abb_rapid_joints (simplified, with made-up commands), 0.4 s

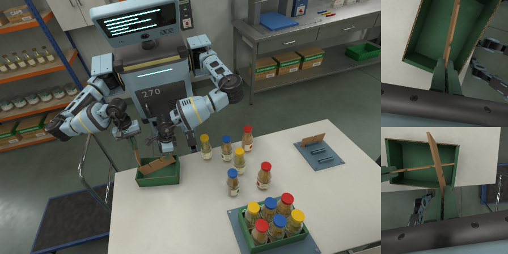R joints 84 44 -68 131 77 -102 72, 367 -166 206, 17 4 -99, 16 -99 -1, 2. L joints 101 14 -101 101 87 -68 0, 400 -33 126, 1 -19 -98, -100 -5 0, 2. Torso joints 499. Base. Camera 1045 84 878, -73 2 -68, 17 97 -15
T_ROB_R: MoveAbsJ [83.9,44.2,-67.7,130.9,76.5,-102.2,72.3], v10, fine, tool0;
T_ROB_R: g_MoveTo 2.1;
T_ROB_L: MoveAbsJ [101.3,14.3,-101.2,100.7,86.8,-67.9,-0.3], v10, fine, tool0;
T_ROB_L: g_MoveTo 2.1;
Set_torso [498.9];
Set_base [0.0,0.0,0.0];

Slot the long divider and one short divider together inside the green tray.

T_ROB_R: MoveAbsJ [83.9,44.2,-67.7,130.9,76.6,-102.2,72.3], v10, fine, tool0;
T_ROB_R: g_MoveTo 0.0;
T_ROB_L: MoveAbsJ [99.1,20.7,-100.5,105.8,83.5,-59.4,1.0], v80, fine, tool0;
T_ROB_L: g_MoveTo 0.0;
Set_base [0.0,0.1,0.0];
